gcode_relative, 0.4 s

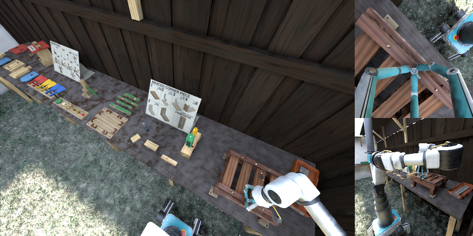R 398 -245 151, 0 0 -100, -26 96 0, 12, tips 0 -13 198, 13 5 199, -8 6 198. Base. Camera 159 27 988, 49 29 -82, 50 -87 -1

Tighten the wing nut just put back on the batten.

G91 G1 X0.2 Y-0.6 Z3.3 A0.0 B0.0 C0.0 S16.0
M100 (thumb) 0.0 -10.4 2.8
M100 (index) 17.3 6.1 6.1
M100 (middle) -7.1 7.9 3.0
